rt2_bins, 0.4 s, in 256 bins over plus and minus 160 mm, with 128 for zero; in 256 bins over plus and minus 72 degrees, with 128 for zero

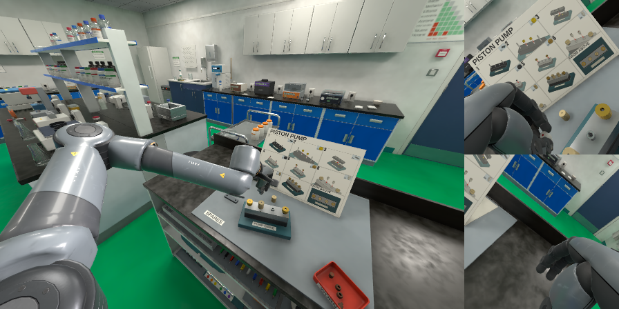R 489 -414 222, 0 1 -100, 97 -22 0, 56, tips 17 11 124, 27 83 125, 6 83 124, -16 83 121. L 574 102 167, 6 -2 -100, -98 21 -6, 2, tips 17 -36 123, 24 -57 125, 6 -52 123, -13 -42 57. Base. Camera 132 36 583, 78 34 -52, 40 -92 0

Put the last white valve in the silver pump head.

0 128 128 128 128 128 128 107 128 128 128 128 128 128 128 128 128 128 128 128 119 93 108 128 128 117 255 128 128 128 128 128 128 128 128 128 128 128 128 128 128 128
